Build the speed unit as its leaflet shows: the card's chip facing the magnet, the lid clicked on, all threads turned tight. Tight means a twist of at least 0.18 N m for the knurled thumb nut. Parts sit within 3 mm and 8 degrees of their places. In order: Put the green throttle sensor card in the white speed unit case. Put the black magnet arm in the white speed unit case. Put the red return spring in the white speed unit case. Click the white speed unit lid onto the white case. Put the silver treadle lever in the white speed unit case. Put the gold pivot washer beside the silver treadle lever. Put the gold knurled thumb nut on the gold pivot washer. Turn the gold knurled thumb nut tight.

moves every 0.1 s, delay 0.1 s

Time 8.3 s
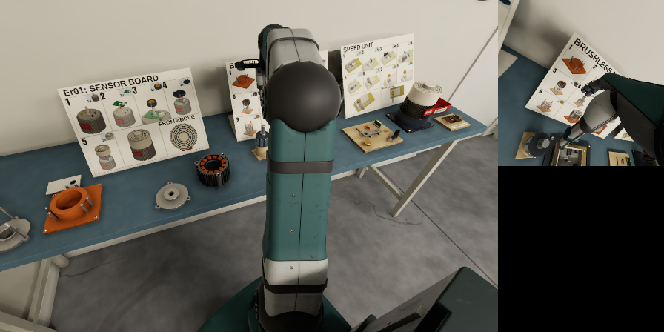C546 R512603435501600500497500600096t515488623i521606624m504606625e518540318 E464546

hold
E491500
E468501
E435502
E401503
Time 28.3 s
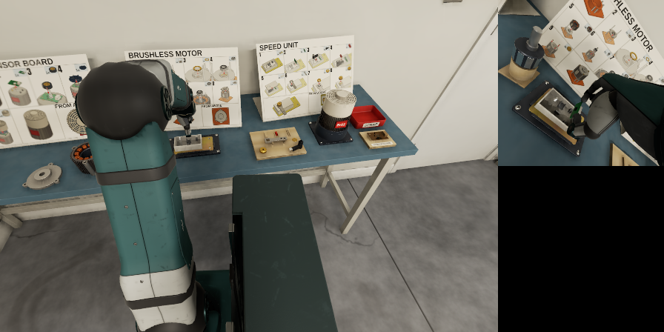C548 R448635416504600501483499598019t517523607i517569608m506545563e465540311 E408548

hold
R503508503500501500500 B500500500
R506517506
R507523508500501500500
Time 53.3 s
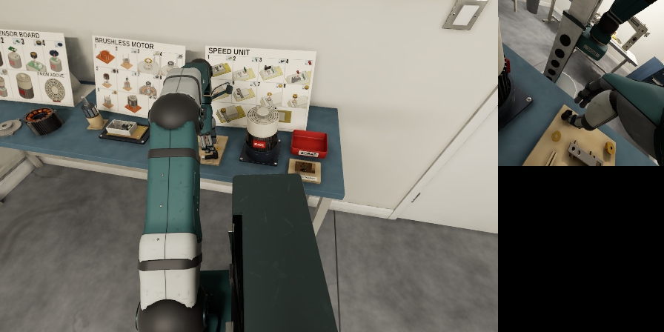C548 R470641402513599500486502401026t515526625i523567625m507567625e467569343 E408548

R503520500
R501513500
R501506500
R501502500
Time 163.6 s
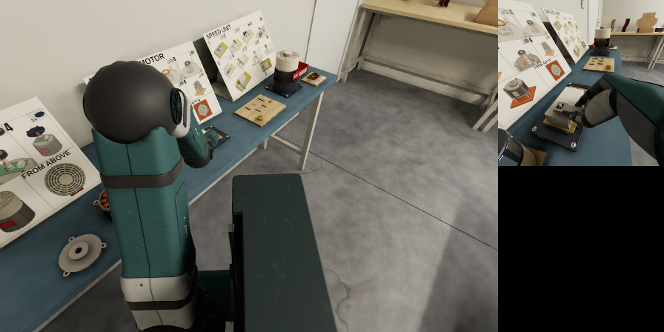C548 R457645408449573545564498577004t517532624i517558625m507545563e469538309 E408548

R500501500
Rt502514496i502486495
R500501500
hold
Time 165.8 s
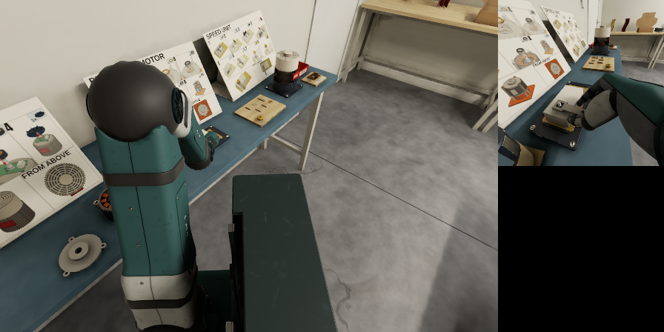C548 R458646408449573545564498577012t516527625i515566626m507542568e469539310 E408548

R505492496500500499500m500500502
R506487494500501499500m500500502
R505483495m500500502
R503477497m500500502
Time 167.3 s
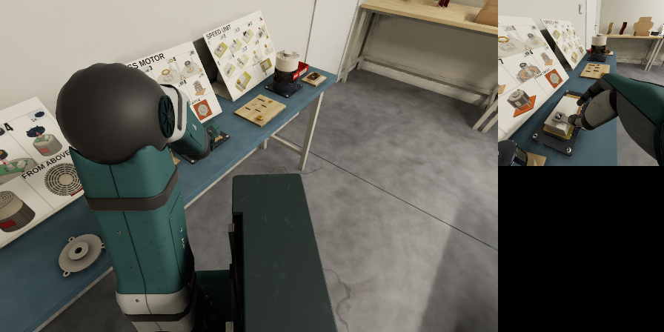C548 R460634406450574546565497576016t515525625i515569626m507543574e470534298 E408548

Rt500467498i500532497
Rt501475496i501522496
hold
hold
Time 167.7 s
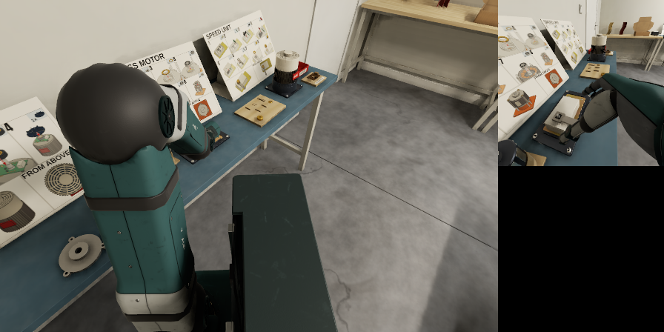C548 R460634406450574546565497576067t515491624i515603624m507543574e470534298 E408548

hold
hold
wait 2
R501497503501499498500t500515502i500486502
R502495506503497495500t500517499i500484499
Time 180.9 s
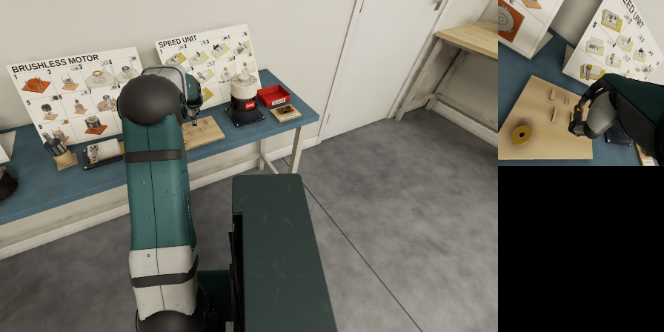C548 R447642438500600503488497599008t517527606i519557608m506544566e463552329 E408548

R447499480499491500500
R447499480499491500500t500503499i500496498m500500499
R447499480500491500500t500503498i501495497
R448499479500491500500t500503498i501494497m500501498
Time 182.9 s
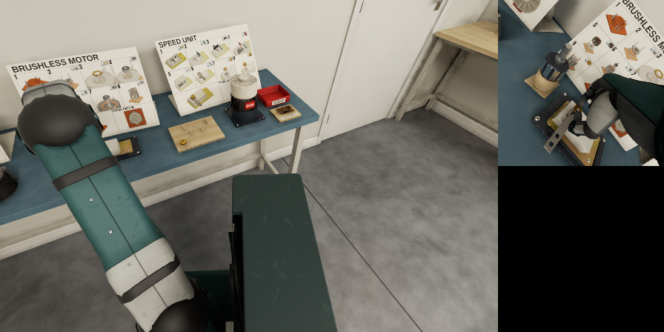C548 R361640405499600500439500579008t517527607i519557608m506544566e433555320 E408548

hold
R502505503
R503509506
R503511506500501500500
R502509504
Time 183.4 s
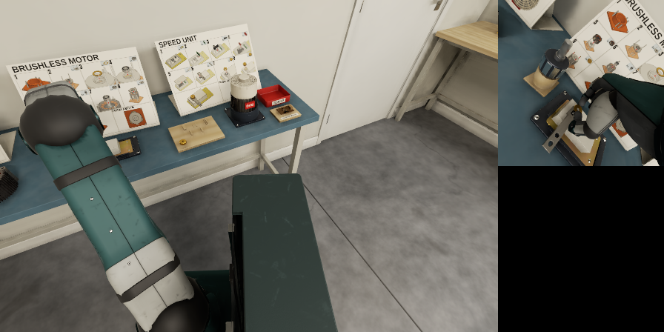C548 R362642406500600500439500579008t517527607i519557608m506544566e432556321 E408548

R501507502
hold
R500501500
R500501500
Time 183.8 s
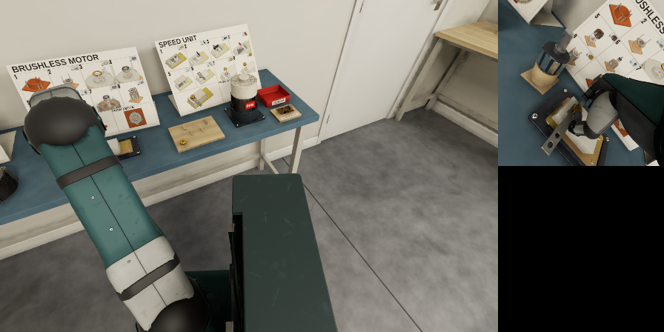C548 R362645407500600500440500580008t517527607i519557608m506544566e432557322 E408548

hold
R500501499
hold
hold
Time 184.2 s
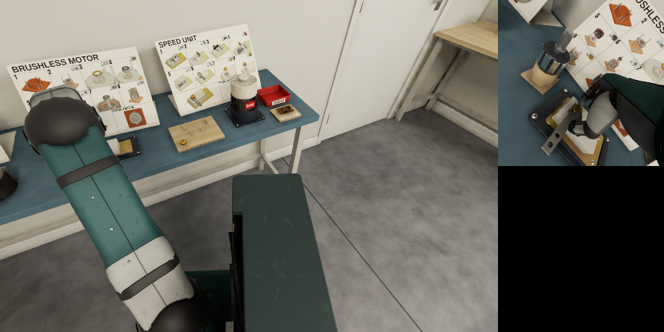C548 R362645407500600500440500580008t517527607i519557608m506544566e432557322 E408548

R501501500t500502499
R500502500i501496498
R500503500t500503498i501495497m500501498
R499503500
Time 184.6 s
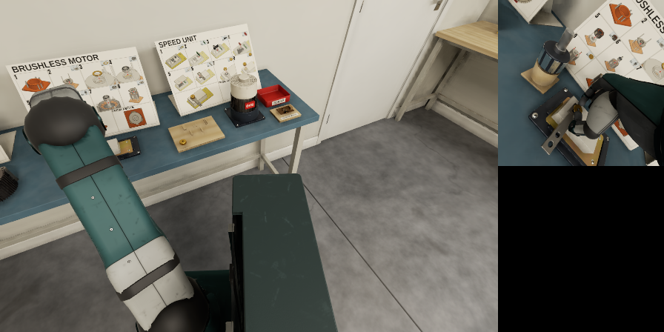C548 R362646407500600500440500580008t517528607i519557608m506544566e432557322 E408548

Rm500501498
Rm500500498
hold
hold
R500501500
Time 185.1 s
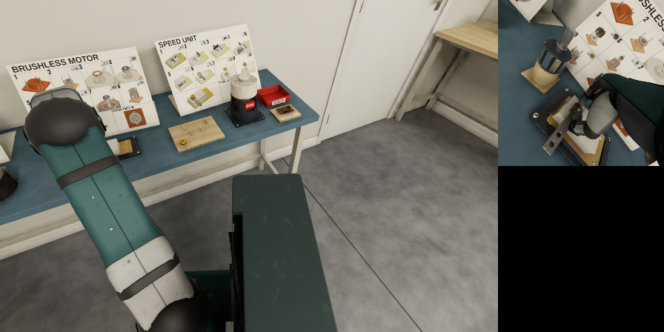C548 R362647407500600500440500580008t517528607i519558608m506545563e432558322 E408548

Rt500502499i501496498
Rt500501499i500498499
R500501500t500499500i500501500
Rt500496500i500503500
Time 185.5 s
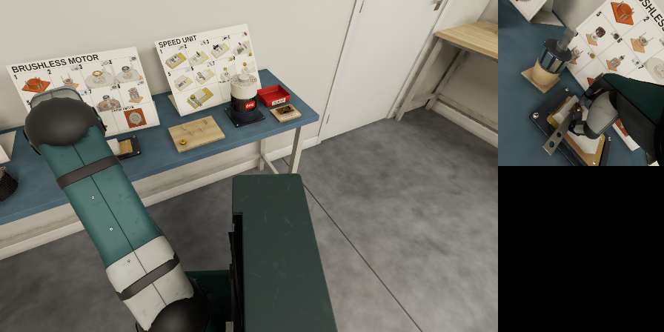C548 R362647407499600500440500580008t517528607i519558608m506545563e432558322 E408548

Rt499494500i499506500
Rt500496500i499510500m500499505
Rt500501500m500498507
Ri499505499m500499509
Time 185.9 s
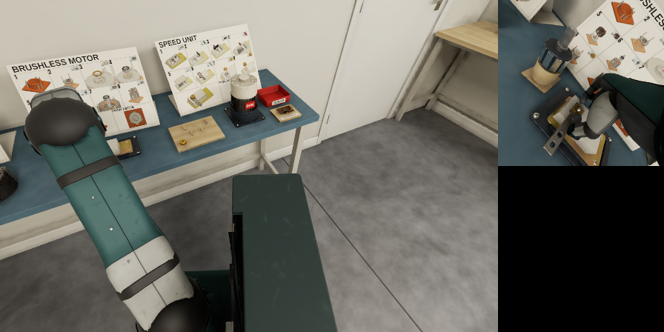C548 R362647407500600500440500580017t517523607i518566608m506544565e432558322 E408548

R501499500m500500506
R501496500m500501504
R501492500
R501485498
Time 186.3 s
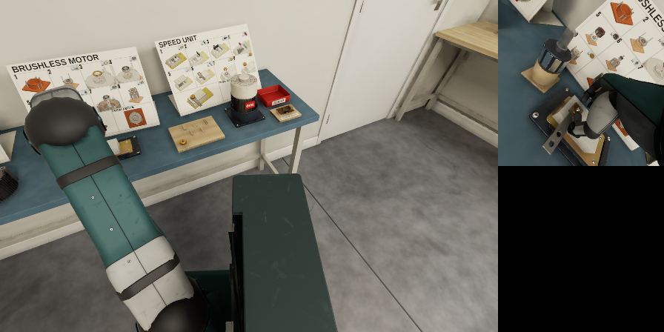C548 R362646407500600500440500580015t517525607i517569608m506544573e432557322 E408548

R503478496m500500501
R504477495
R504479495i500499500
R503488497
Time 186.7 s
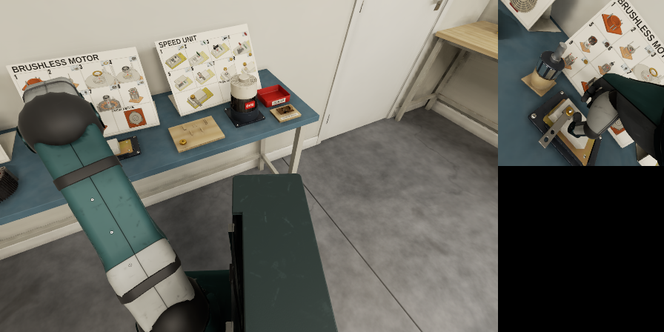C548 R364637405499600500440500580015t517526607i517569608m506544574e434554319 E408548

hold
R500500500
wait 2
Rt501498504i499504506
Rt501488513i498515515
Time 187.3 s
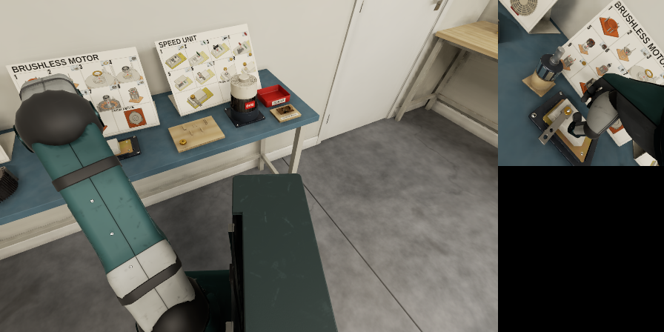C548 R364635404500600500440500580015t517526607i517568608m506544574e435552318 E408548

Rt500475517i498529516
Rt498468512i499531509
Rt499475504
Rt498487499i501509498
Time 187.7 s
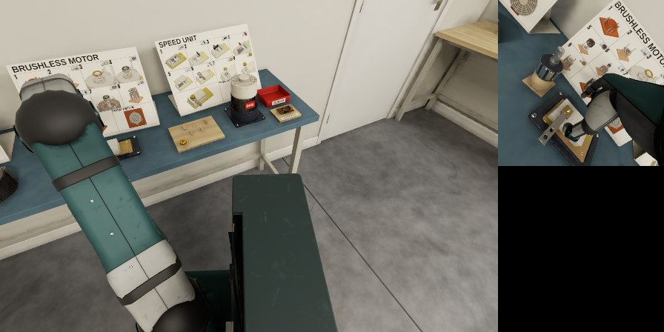C548 R364635404500600500440500580053t517502624i515597625m506544574e435552318 E408548

Rt499494498
Rt499497499
hold
hold
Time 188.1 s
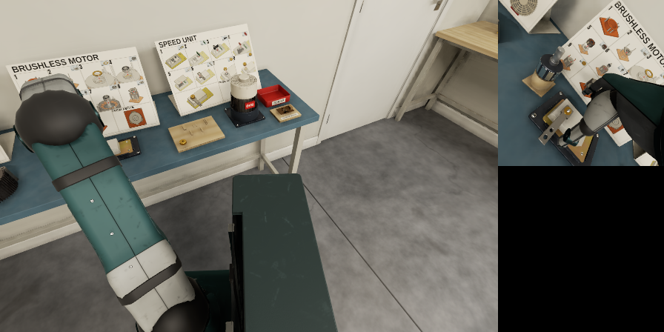C548 R364635404500600500440500580069t515488623i515602625m506544574e435552318 E408548

R508499501502501501500t500515502i500491501
R518498503505503503500t500518502i500489501
R533497505508505506500i500491500
R544497507512507508500t500511500
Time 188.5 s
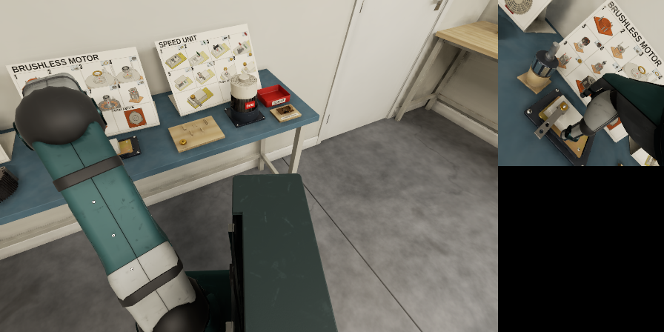C548 R369635406496600505442494581051t515502625i515591627m506544574e437550317 E408548

R551496509514508509500t500511500i500495499
R553496509515509508500t500512499i500491499
R554498509513509507500t500511500i500490500
R554499510511509505500t500509500i500489500
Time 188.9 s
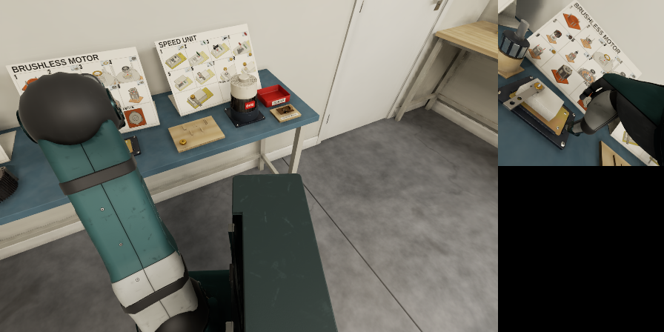C548 R390633410485595526455470584034t515515624i516583625m506544574e448542311 E408548

R553501512504509501500t500499500i500498500
R553504513496509497500t500503499i500494499m500500499
R553507515489510495500t500498500i500498500m500500501
R553508515485510494500t500504499i500494499m500500499
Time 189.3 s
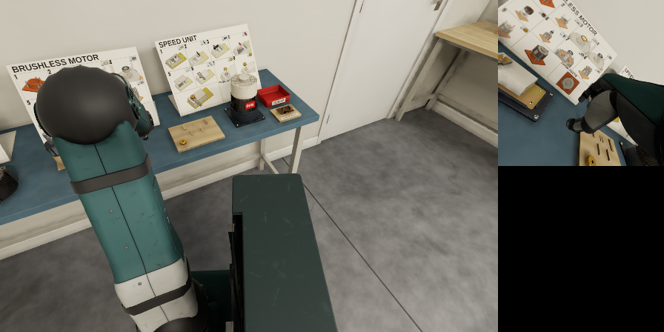C548 R412634415489595530466468589025t515519624i516576625m506544574e455540309 E408548

R553509515484510494500t500502500i500497500m500500501
R551508514485509495500t500503500i500497500m500500499
R543506511487508496500t500501501m500500501
R532504508490506498500t500502500i500497500m500500499
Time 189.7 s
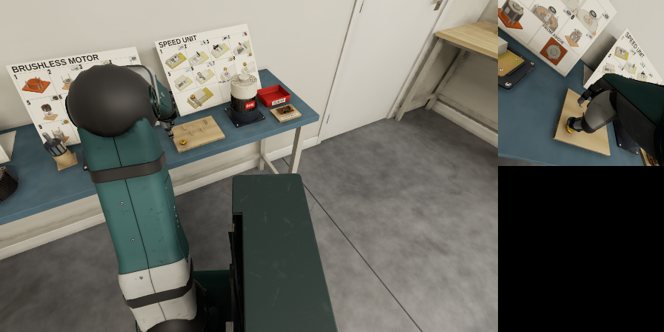C548 R434638420498600509478491597021t515522624i516572625m506544574e460541314 E408548

R518503505495503499500t500499500i499500500m500500501
R508501502t499500500
hold
R502500500500500500500
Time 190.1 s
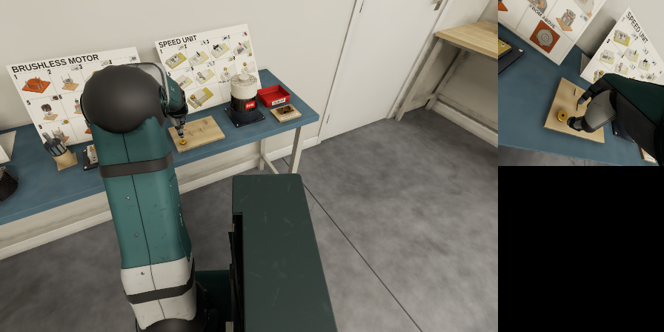C548 R440639421500600502482498598021t515522624i515572625m506543574e462543317 E408548

R501500500
hold
R500501500
R498509499
R497518498
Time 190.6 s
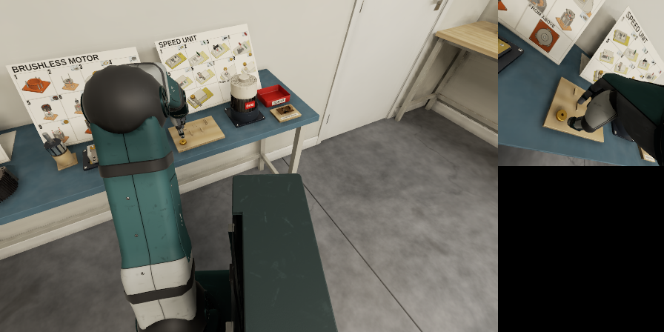C548 R440639421500600502482498598020t515522624i515572625m506543575e462543317 E408548

R496523497
R497523497
R498519498500500500500
R499512500
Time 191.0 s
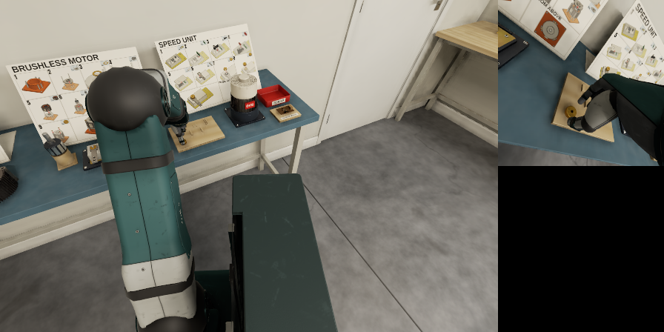C548 R439648420500600502482498598020t515522624i515572625m506543575e461545320 E408548

R499506500
R500502500
hold
R500500499t500505500i500495500
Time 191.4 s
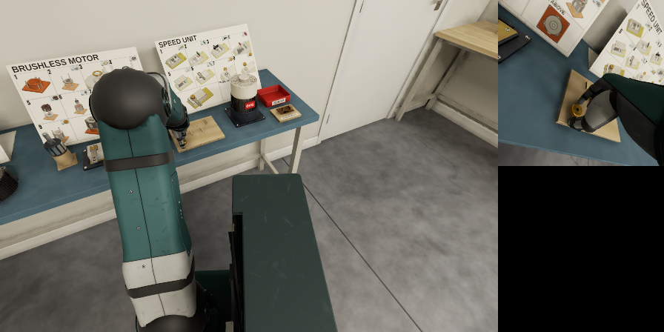C548 R439651420500600502482498598020t515522624i515572625m506543575e461546322 E408548

hold
Rt500505500i500495500
Rt500505500i500495500
Rt500504500i500495500
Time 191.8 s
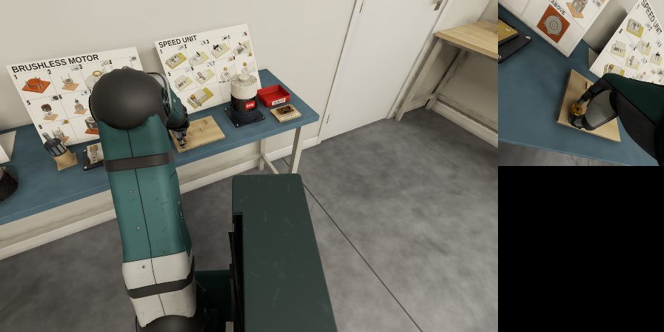C548 R439651420500600502482498598013t515527624i515567625m506543575e461546322 E408548

Rt501508498i501491498m500500499
Rt502521493i503479493m500500497
Rt503530488i505471487
Rt503526490i505474489m500500497
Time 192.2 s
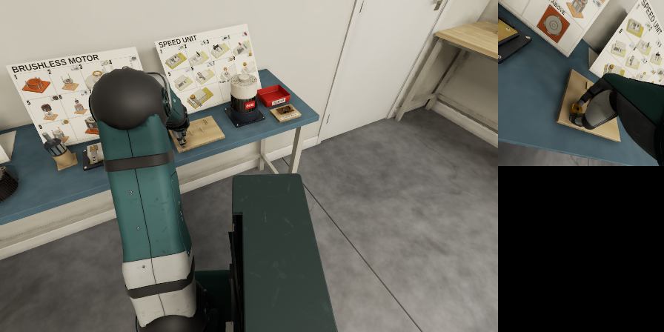C548 R439651420500600502482498598008t515530624i515564625m506544573e461546322 E408548

Rm500500497
Rt503524491i502476490m500500497
Ri503477491m500500497
Rt504522492i504479492m500500497
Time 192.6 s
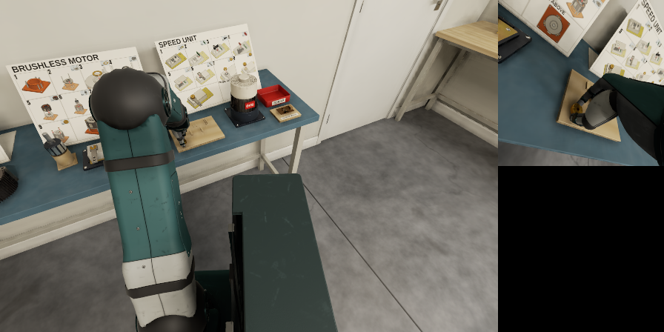C548 R439651420500600502482498598008t514531624i515563625m506544569e461546322 E408548

Rt503518494i503482494m500500497
R500497500t503517495i502483495m500500497
R500493500i502484495m500500497
R500485500t502516495m500500497
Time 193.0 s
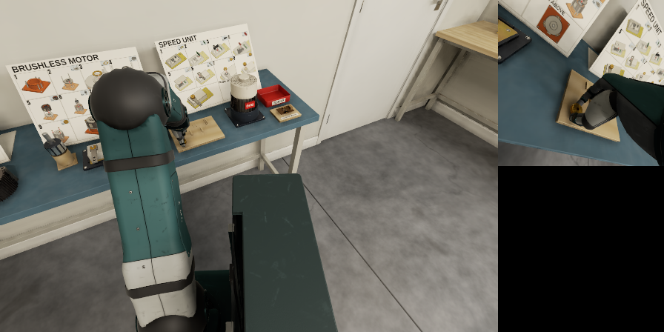C548 R439650420500600502482498598008t515530624i515564625m506544566e461546321 E408548

R499477500t502514496i502485496m500501498
R495471499500499500500t502513496i502487496
R488471498500498500500t502512497m500501499
R474479495500495500500t501511497i502488496
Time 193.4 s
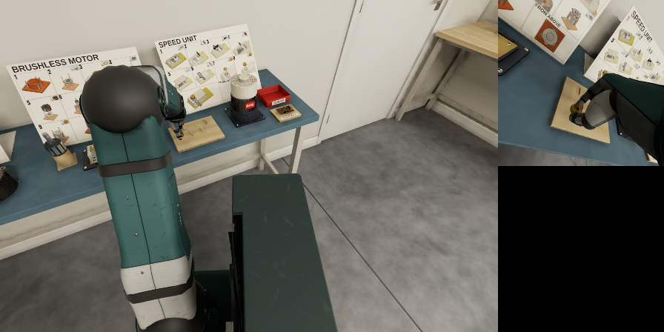C548 R437640420500600502481498598009t516530624i515564626m507545563e461543317 E408548

R460490492500492500500
R451496491500491500500t501513496
R448499490500490500500t501515496i502486496
R446500488500490500500t501517495i502484495
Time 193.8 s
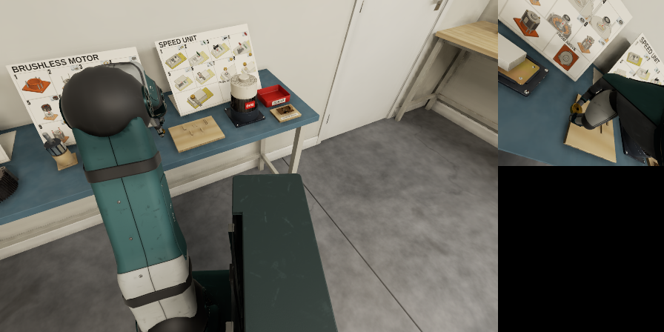C548 R420636416500600502469498595009t516530624i515564625m507545562e457542315 E408548

R445500488500490500500t502518494i503482494
R445500488500491500500
R445500489500491501500t502517495i503483495
R446500488500491501500t502516495
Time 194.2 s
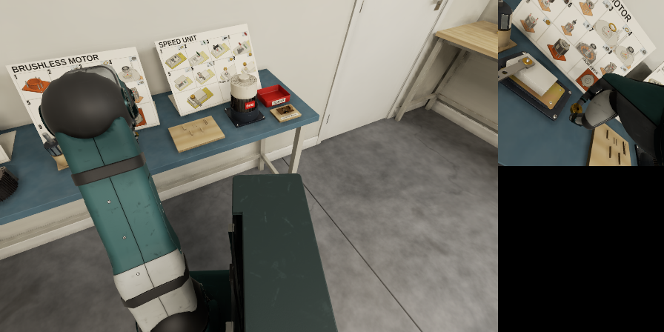C548 R398636412500600502456498590009t515531624i516564625m507545562e450544315 E408548

R445500488500491500500
R445500488500491500500
R447500488500492500500t501514496i502485495
R456500489500493501500
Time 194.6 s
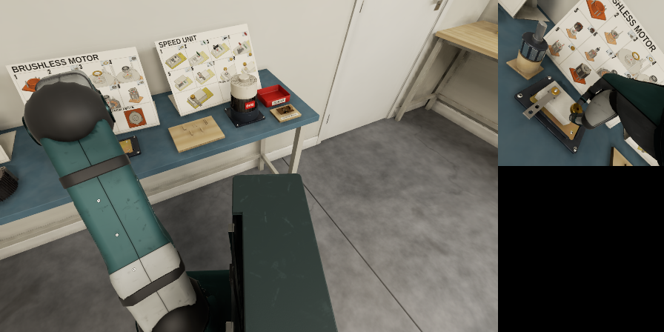C548 R375636407500600501444499583009t515531624i516564626m507545562e441549317 E408548

R466500491500495501500t501513496i502486495
R480499495500497501500
R491499498i502486496
Rt502517495i502483495
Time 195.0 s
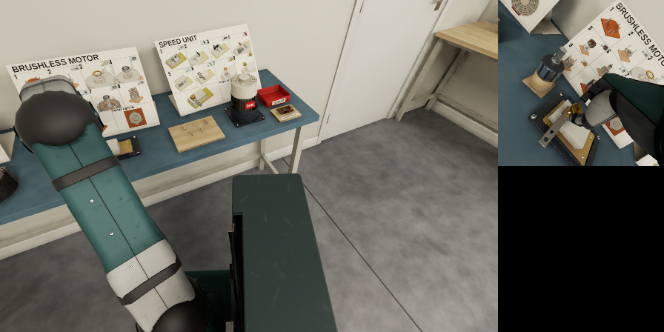C548 R363636405499600501439499579009t515530624i516564625m507545562e435552318 E408548

Rt502520493i503481493
Ri503481493
Rt502518494i503482494
R500501500t502517495i503483495
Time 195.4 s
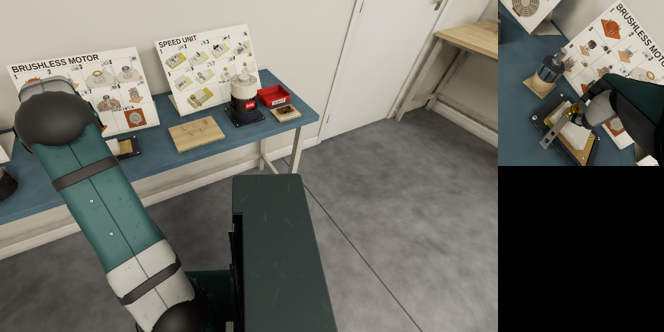C548 R363636404499600501439498579009t515530624i515564625m507545562e434553318 E408548

R500505502
R500508503
R500508503t502516495i502484494
R500507501t501514496i501485495
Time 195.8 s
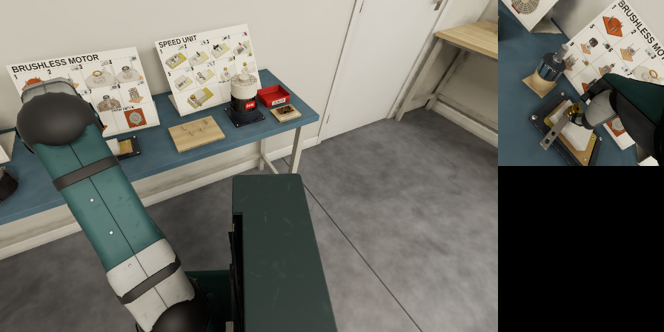C548 R363639405499600501439499579009t515530624i516564626m507545562e434554319 E408548

R500504500t501513496i501486495
R500503500500500500500t501514496
Rt502515496
R500501500t502517495i503484495
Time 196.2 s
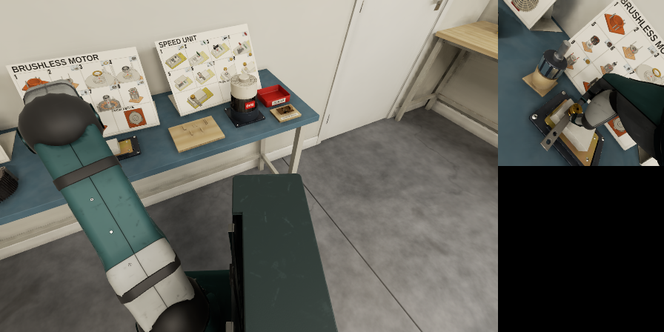C548 R363641405499600501439498579009t515530624i515564625m507545562e433554319 E408548

Rt502518495
R500501500i503483495
R500502500
R500503500t502516495i502483494
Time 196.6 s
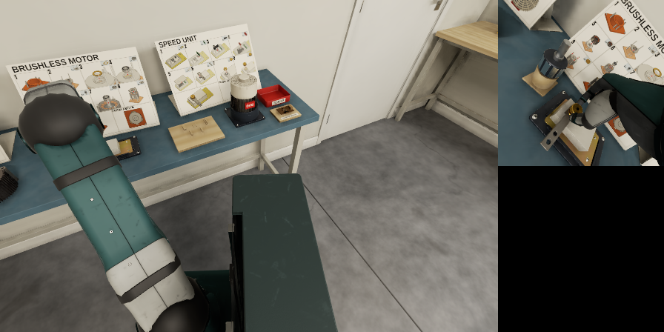C548 R363641405499600501439498579009t515530624i516564626m507545562e433555320 E408548

Rt502514496i502485495
R499501499t502512496i502487496
Rt502512497i502488497
Rt502511497
Rt501515496i502485496m500500501
Rt500501499i500499499m500500502
Rt500495500i501505500m500500503
Rt496496500i504504500
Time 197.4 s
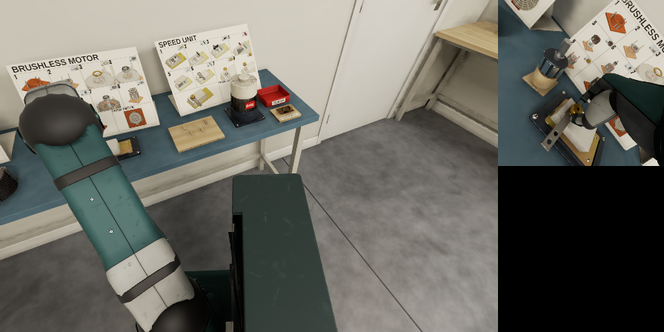C548 R362641405499600501439498579010t514530624i515564626m507545563e433555320 E408548

Rt491499500i510501500m500500502
Rt486504500i513495500m500500502
R501500501t487507500i512493500
Rt495509500i505492499m500500502
